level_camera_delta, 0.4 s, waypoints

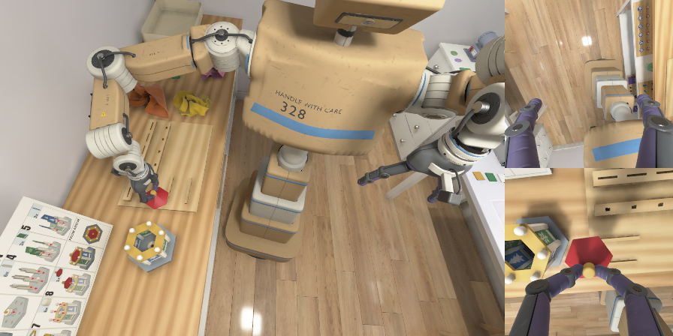R -274 783 339, 1 100 1, 18 -1 98, 12, tips 0 -14 146, 0 14 146. L 349 439 216, 0 100 0, -97 0 23, 126, tips 0 75 146, 0 -74 147. Base. Camera 972, 7 86 50, 100 -8 0

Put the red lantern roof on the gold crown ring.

R488483396500503501489t500513494i500479491 L500500500 B500500500
